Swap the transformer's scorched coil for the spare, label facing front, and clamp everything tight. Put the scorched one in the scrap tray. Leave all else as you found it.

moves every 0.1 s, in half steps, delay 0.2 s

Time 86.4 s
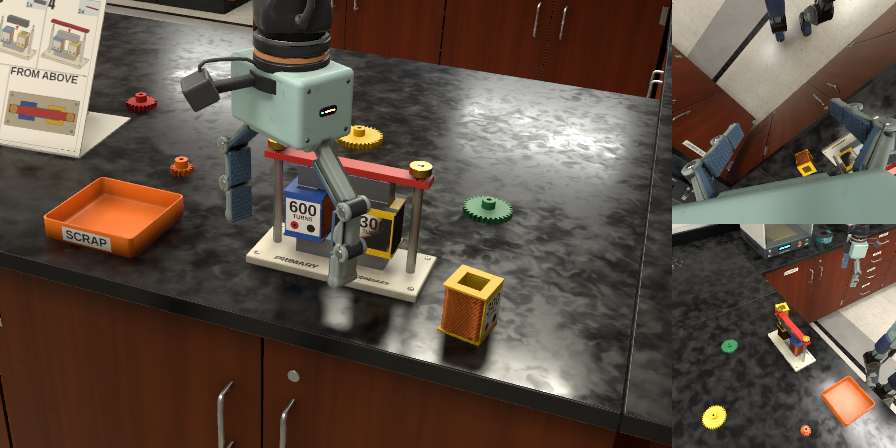C529 R495607423500600500433499574138e419499403

hold
B505501500
B517505500
B532509500
B544512500
B550514499
B547514499
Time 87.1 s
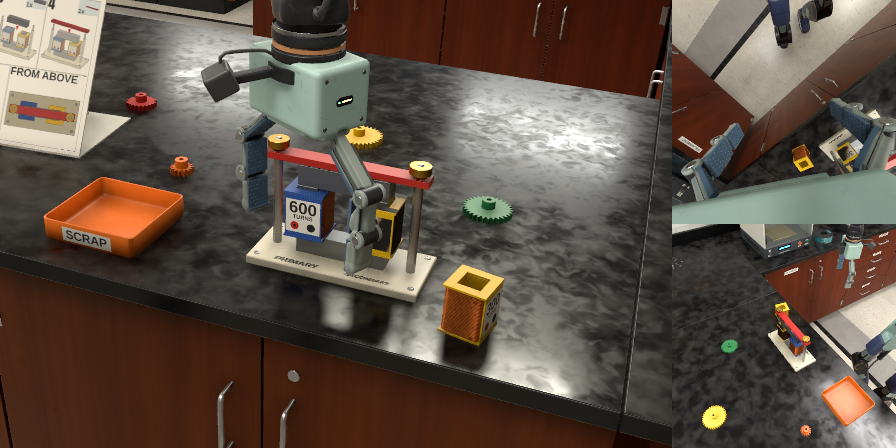C529 R500607431500600501433499574138e423499409

B540512500
B526507500
B511503500
hold
hold
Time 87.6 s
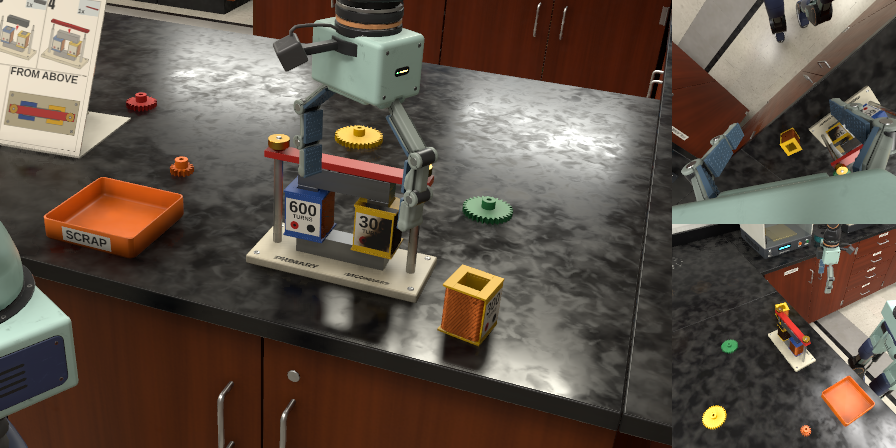C529 R513607450499600500433500574138e436499429

hold
hold
hold
hold
R509494517500520500460
R517488535499544499460
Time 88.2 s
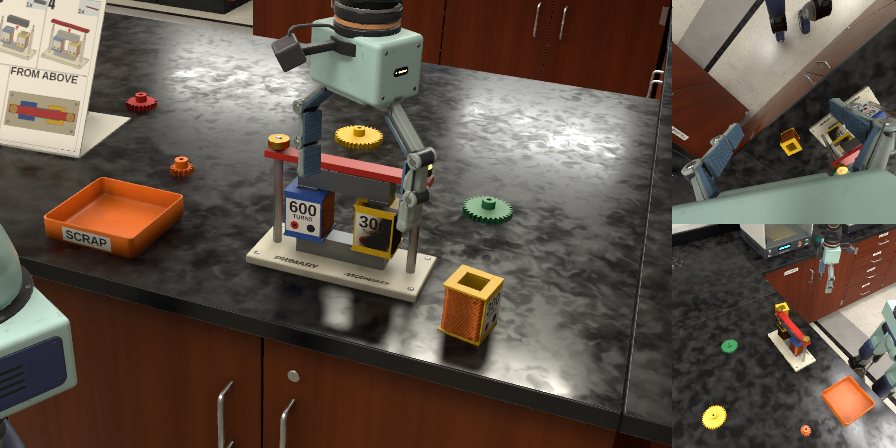C529 R512607449500600500433499574138e436499429

R524484550499568499460
R530482559500586500460
R530482561500596500460
R529482560501600499460
R527484556501602499460
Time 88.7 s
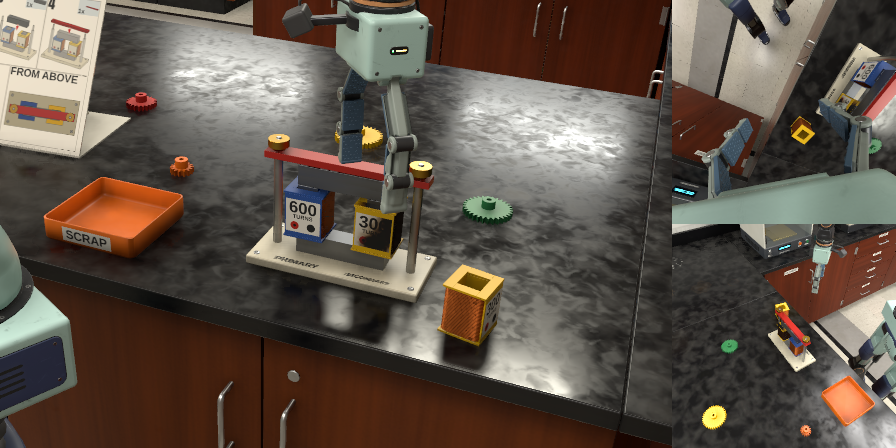C529 R517603459500600500475500597107e440500434

R527484553501602499469
R529486554501600499500
R526486554501598499500
R526486554501600499500
R527486553501598499500
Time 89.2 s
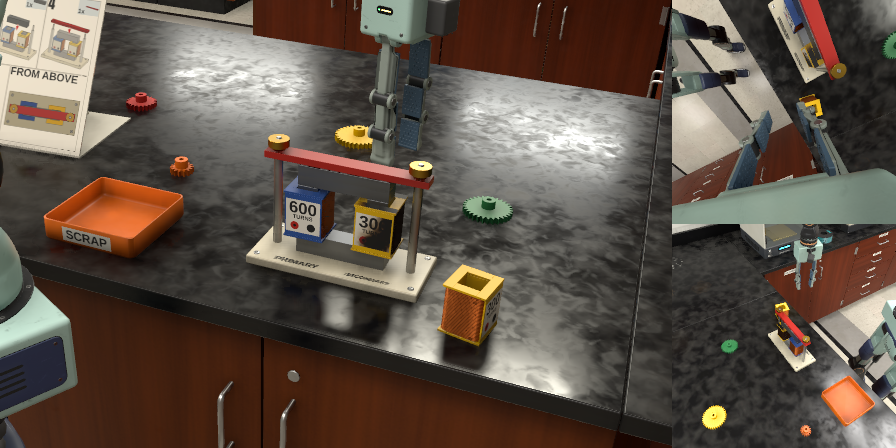C529 R525599475500600500565501576047e447504444

R529488557501602499500
R527490559500600497500
R530490561500600497500
R530492561501596499500
R527504556501582499500
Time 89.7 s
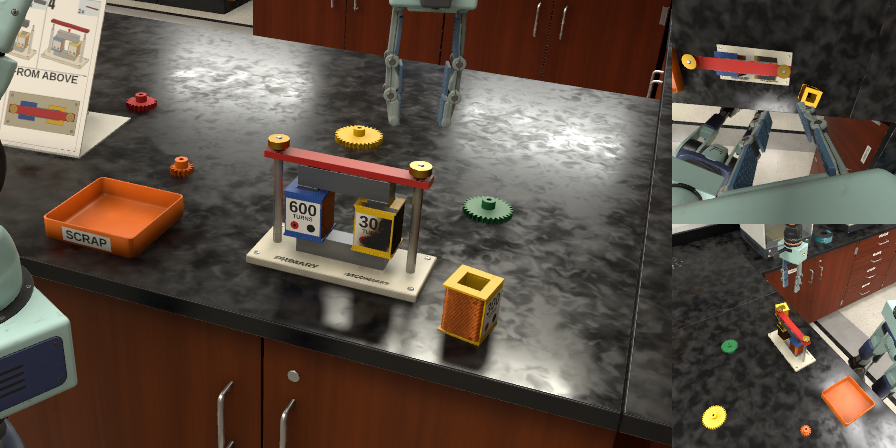C529 R532595490500600500600500491047e453511456

R521514545501564499500
R512522525501536499500
R503524506
R499514499
R500504500
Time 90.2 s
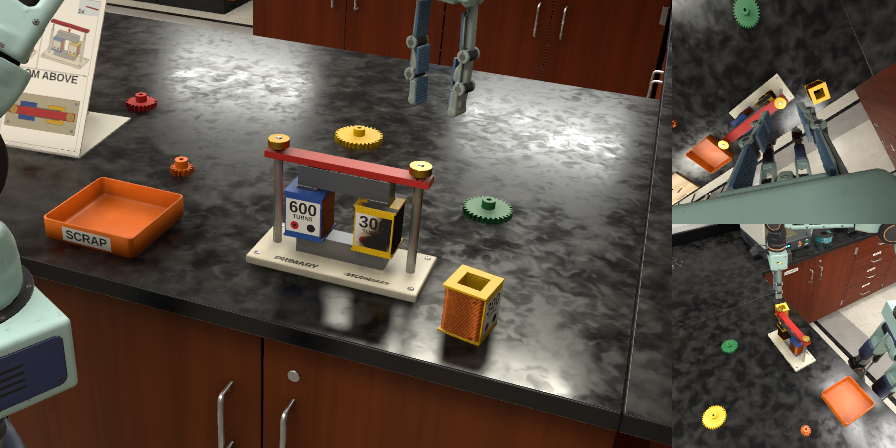C529 R538597503500600500573500432047e459521467

R500500500500500500500
hold
hold
hold
R497518500
R493536502
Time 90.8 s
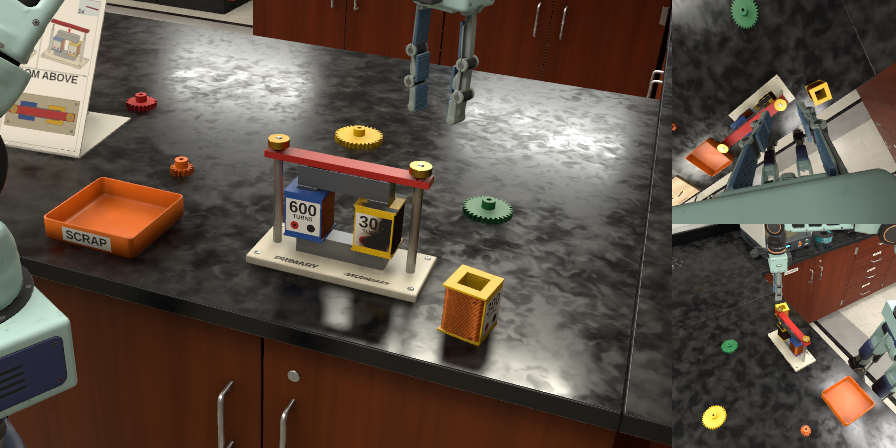C529 R538599503500600500573500431047e459521467

R492548503
R490554502
R492556500
R492552500500498500500
R494542500
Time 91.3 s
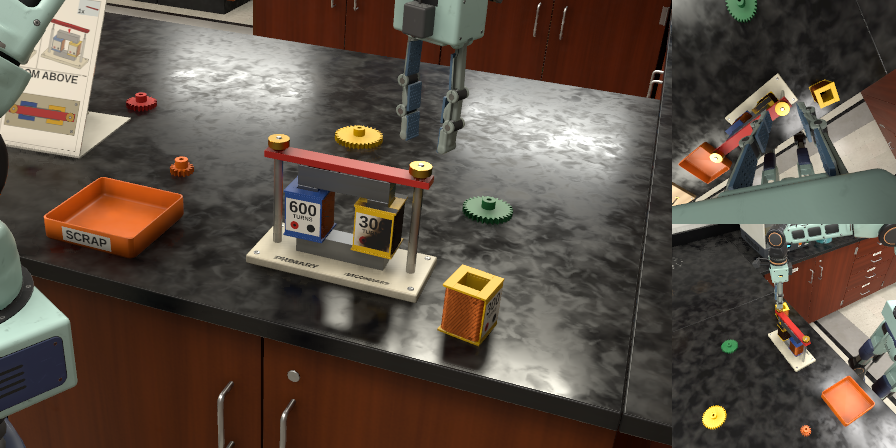C529 R536610503500600500572500431047e458521468

R499532501
R500518500
R500506500
hold
hold
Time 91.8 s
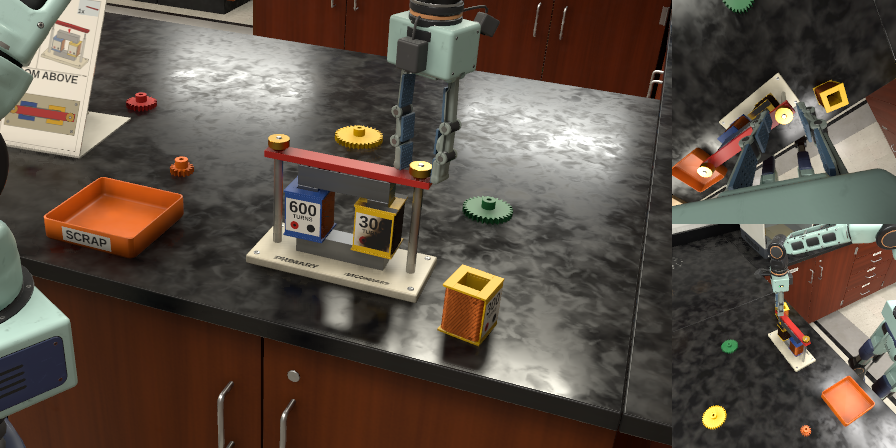C529 R535619503500600500573500432047e459523470

R500500500500500500460
R500500500500500500460
R500500500500500500460
R500500500500500500460
hold
hold
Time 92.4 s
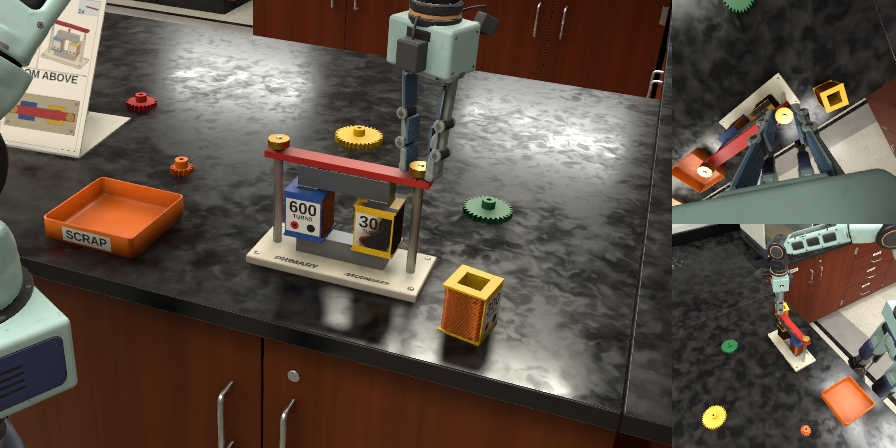C529 R535619503500600500573500432028e459523470

R500500500500496500500
R500500500500468500500
R500500500500434500500
R501500499500412500500
R501500499499398501500
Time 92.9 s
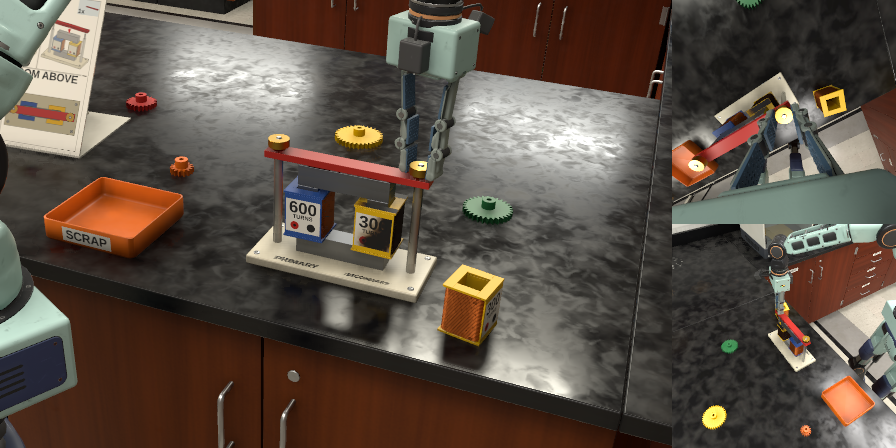C529 R535619503500600500584500445027e459523470

R501500499499392501500
R501500499499394501500
R503500500499394501500
R503500500499394501500
R503500500499392501500
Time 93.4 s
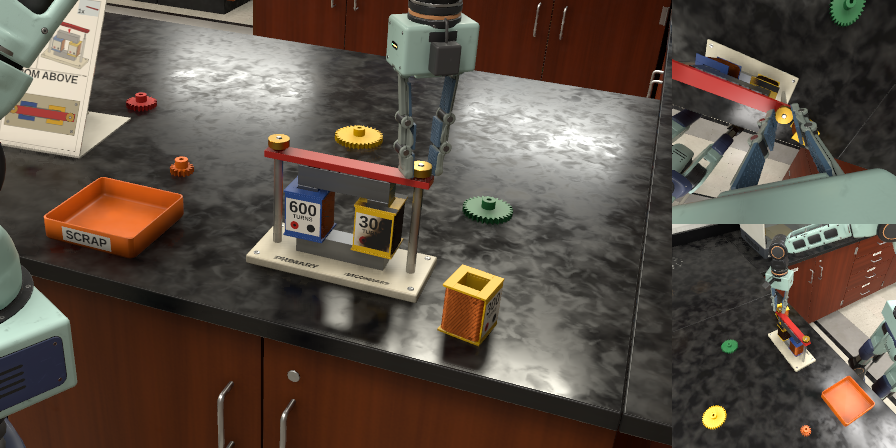C529 R535619503500600500592500538027e462521464

R503500500499394501500
R503500500499392501500
R503500500499392501500
R503500500499392501500
R503500500499392501500
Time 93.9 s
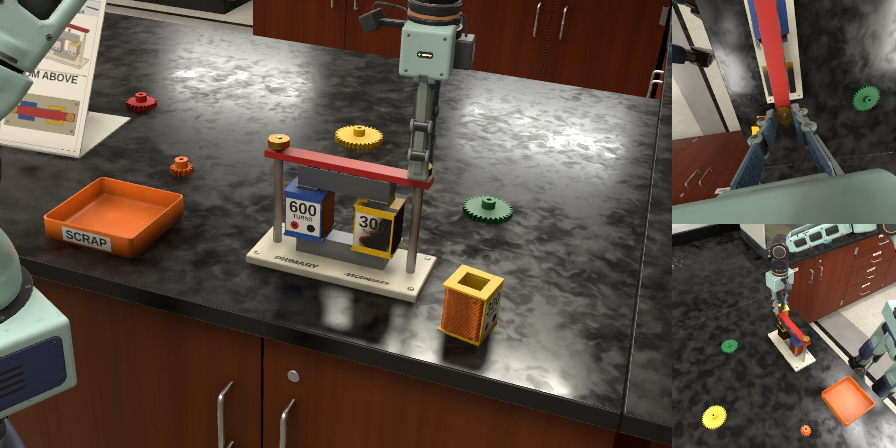C529 R535619503501600500515500599027e466520458

R503500500499392501500
R504500501499394501500
R504500501500392500500
R501500501500394500500
R501500501500392500500
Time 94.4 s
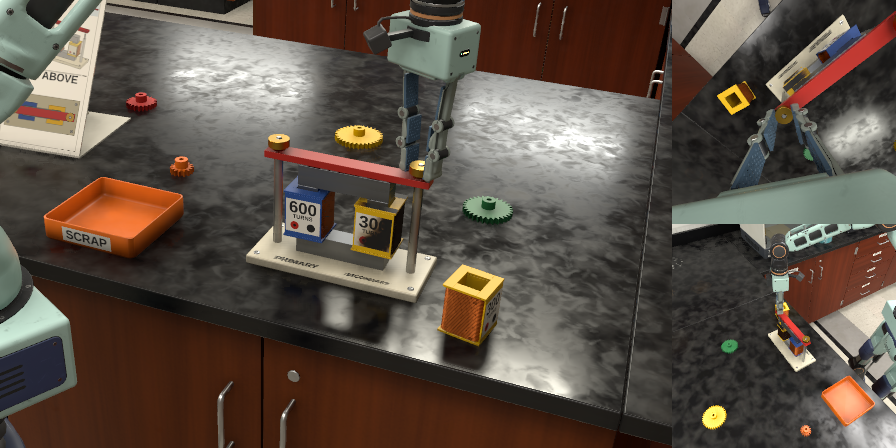C529 R535619503500600500423500564027e470521453

R501500501500392500500
R501500501500394500500
R501500501500392500500e520508475
R501502501500394500500
R501502501500394500500
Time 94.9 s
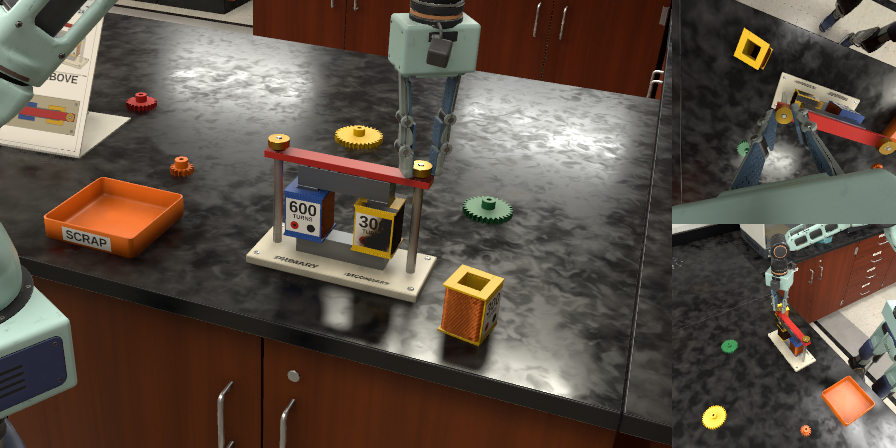C529 R535619503500600500406500467027e474522448

R501502501500392500500
R501502501500396500500
R501502501500406500500
R501502501500426500500
R501502501500458500500
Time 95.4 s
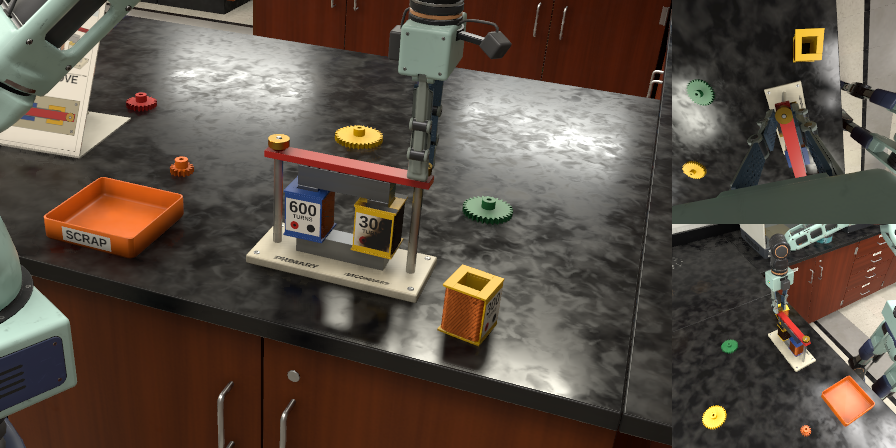C529 R535619503500600500477500403027e478524442

hold
hold
hold
R501502501500500500515
hold
hold
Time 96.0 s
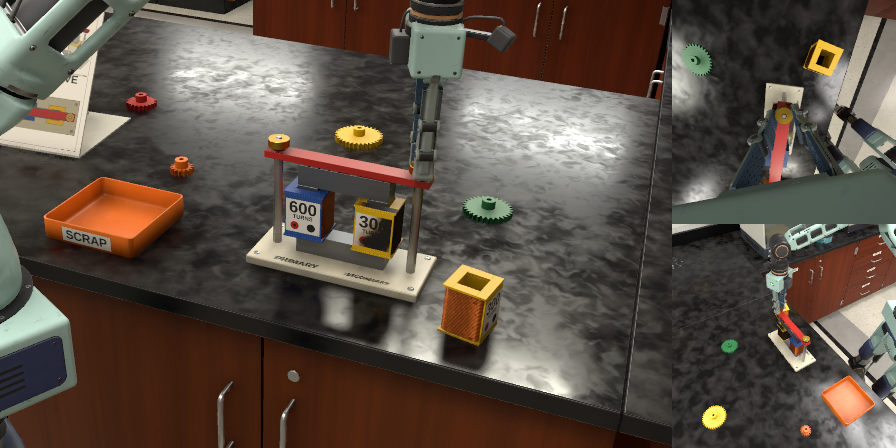C529 R535619503500600500504500400027e480525440

hold
hold
hold
R500500500500520500500
R500500500500550500500
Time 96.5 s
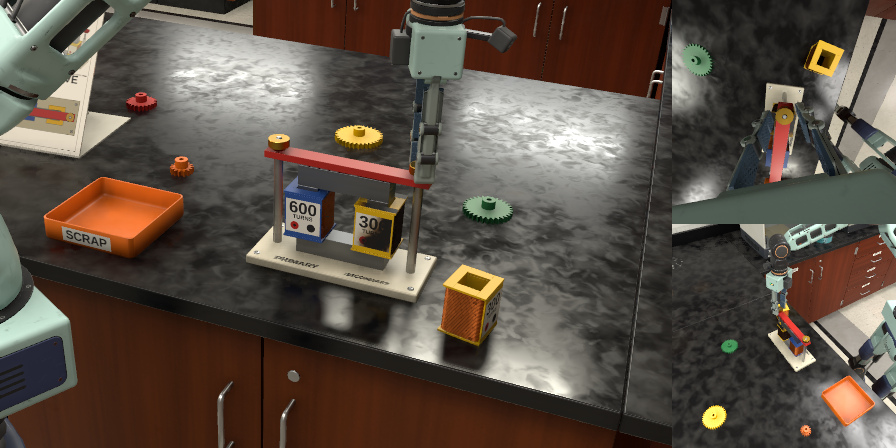C529 R536619503500600500504500400042e480525440

R500500500500578500500
R500500500500598500500
R500498500500604500500
R500498500500606500500
R500500500500608500500
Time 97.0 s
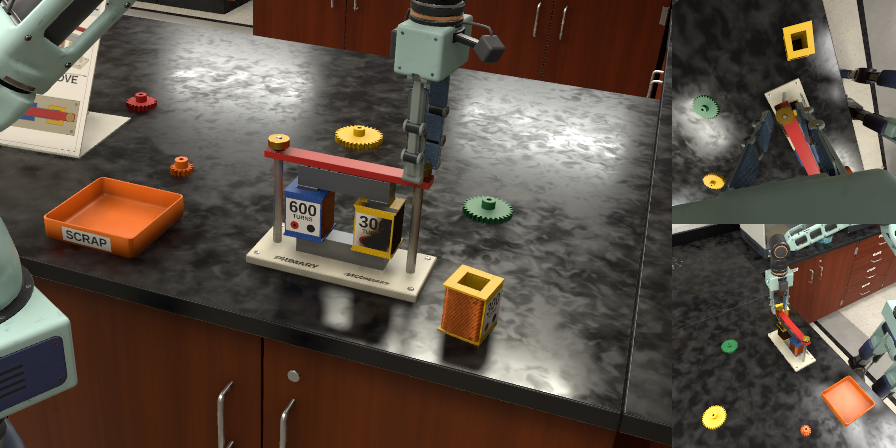C529 R536619503500600500443500418042e477523443

R500500500500606500500
R500500500500608500500
R500500500500606500500
R500500500500608500500
R500500500500606500500
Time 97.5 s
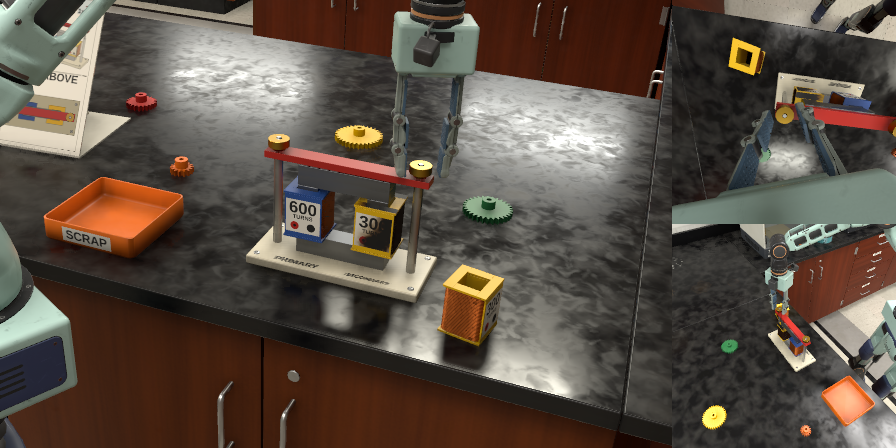C529 R536619503500600500400500506042e473521449

R500500500501606499500
R500500500501608499500
R499498501500606500500e489498514
R499500501500608500500
R501500499500610500500
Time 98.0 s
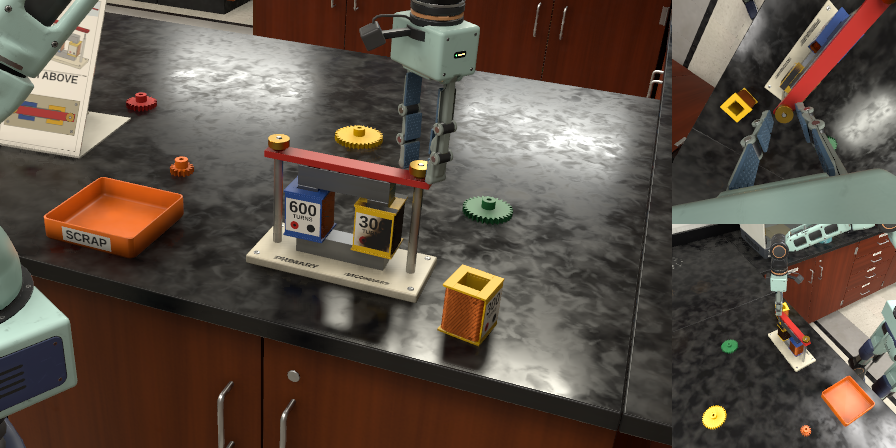C529 R536619503500600500453500588042e469520454

R500500500500606500500
R500500500500604500500
R499500501500606500500
R500500500501608499500
R500500500501608499500
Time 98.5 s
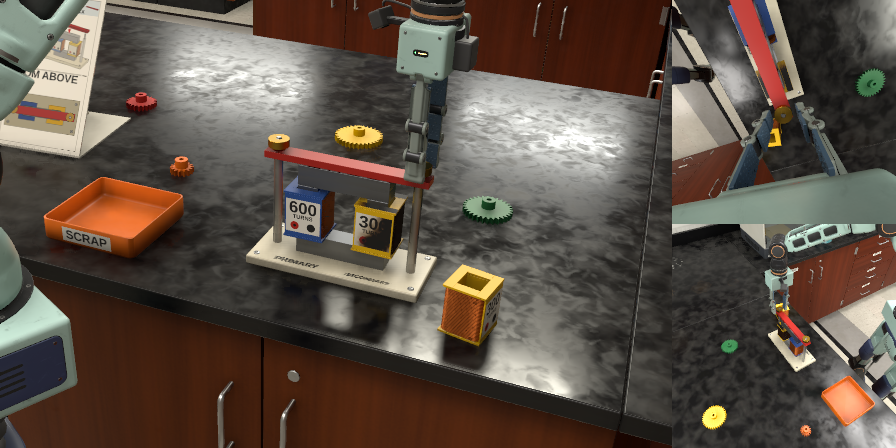C529 R536619503500600500551500586042e466521459

R500500500500608500500
R500500500500606500500
R500500500500608500500
R499500499500608500500
R500500500500598500500
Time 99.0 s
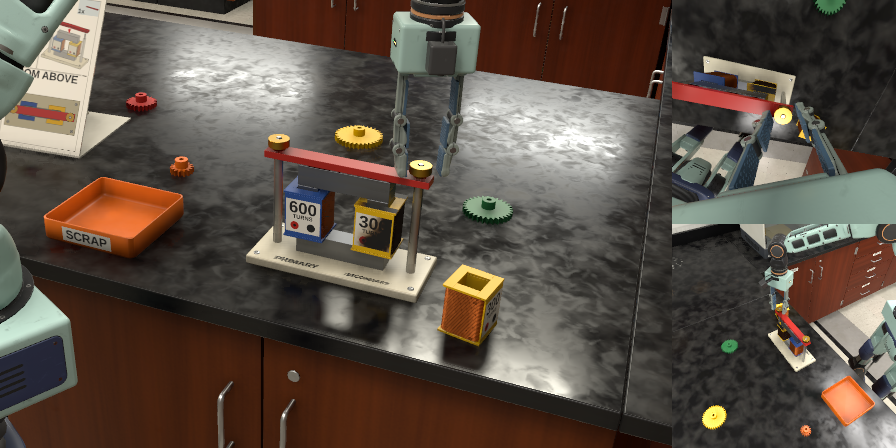C529 R536619504500600501600500500042e462521465

R499500501499586499500
R500500500499558499500
R500500500500526500500
hold
hold
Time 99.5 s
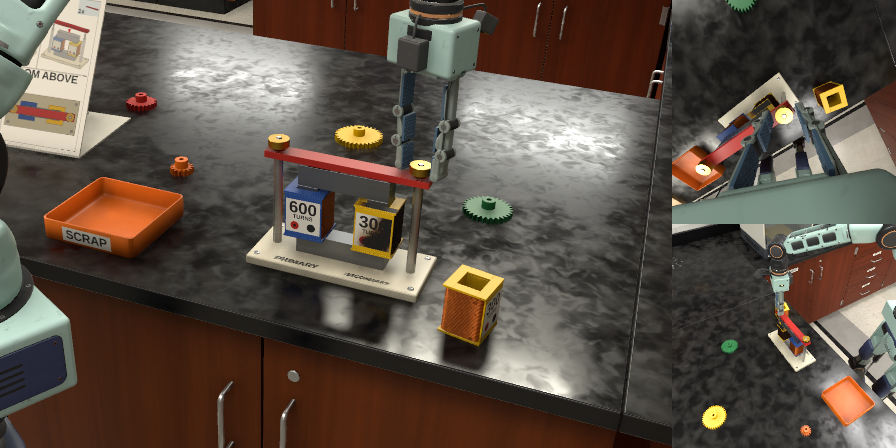C529 R536619503500600500573500432042e459523470

hold
R500502500500498500460
R500500500500498500460
R500500500500500500460
hold
hold
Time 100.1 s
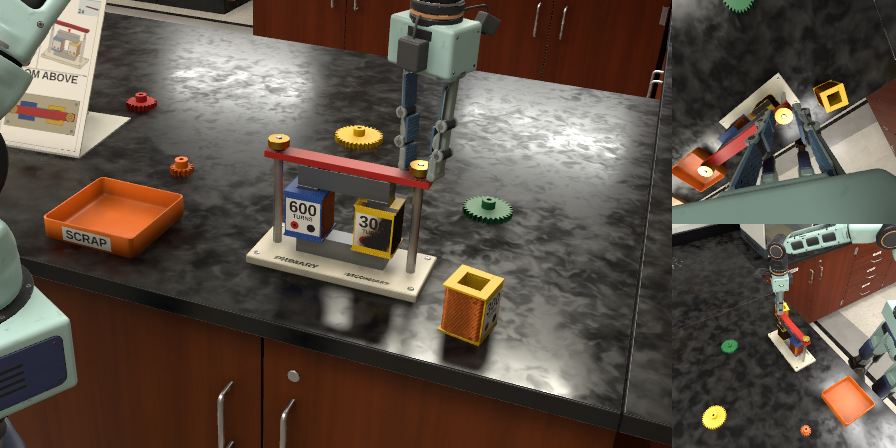C529 R536619503500600500573500432028e459523471

hold
R500500500500482500500
R500500500500450500500
R500500500500422500500
R501500499500404500500
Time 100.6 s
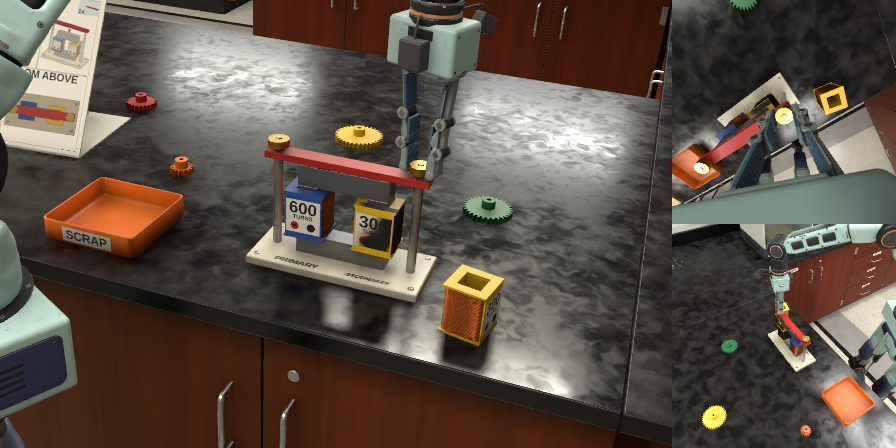C529 R535619503500600500580500440027e459523470

R501500499500396500500
R501500499500394500500
R501500499499392501500
R501500499499394501500
R503500500500394500500
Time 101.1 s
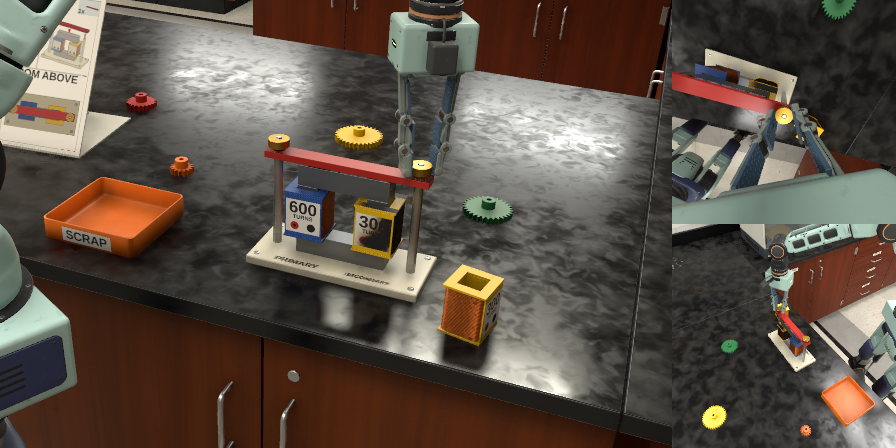C529 R535619504500600500596500529027e462521465

R503500500499392501500
R503500500499392501500
R503500500500390500500
R503500500500392500500
R503500500499392501500
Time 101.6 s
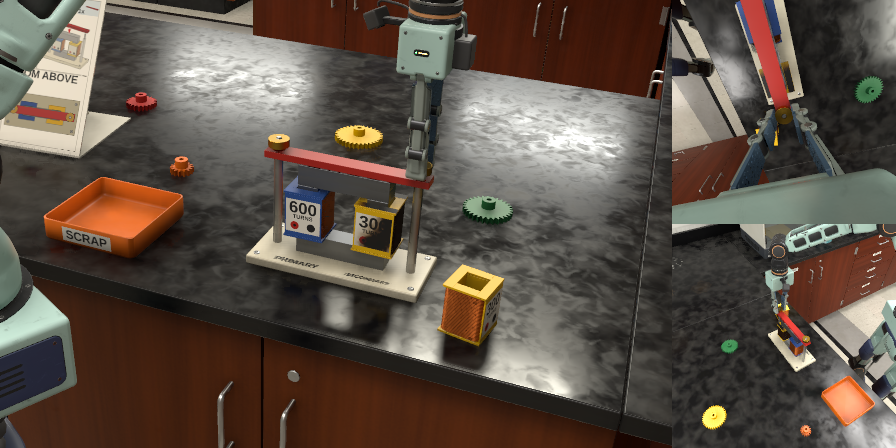C529 R535619503500600500525500597027e465520459

R504500501499392501500e520504475
R504500501500392500500
R504500501500394500500
R504500501500392500500
R503500503500394500500
